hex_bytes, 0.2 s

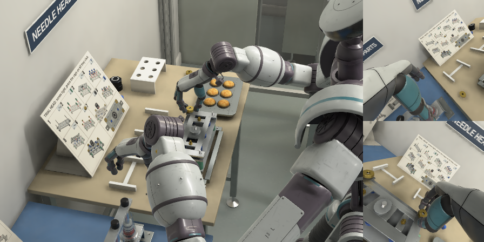R 2 1211 1540, -1 100 1, -99 -1 16, 21, tips 20 35 154, 34 78 155, 9 76 155. L -166 1105 1091, 0 100 -1, 91 0 -42, 111, tips 21 9 153, 33 -120 156, 9 -125 155. Base. Camera 1349, -2 64 77, 100 3 0

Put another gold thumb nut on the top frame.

7FE8027E7800800800D1480080080080481080280080D8019357EB98E7FB80082E3417FF7AA7FD7FE8387FD7FF8517FC800800800
